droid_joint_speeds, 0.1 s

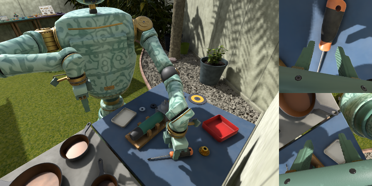R joints 101 36 -98 130 121 -101 28, 342 -114 181, 0 0 -100, -99 -11 0, 51. L joints 57 14 -38 60 79 -121 -33, 586 197 39, 0 -1 -100, 99 -15 0, 42. Torso joints 345. Base. Camera 881 -8 585, -79 20 -58, 28 96 -5

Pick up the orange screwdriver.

[0.00, 0.00, 0.00, 0.00, 0.00, 0.00, 0.00, 0.54, -0.05, -0.04, -0.05, -0.17, -0.19, 0.30, -0.21, 0.62, 0.000, 0.000, 0.000, 0.00]
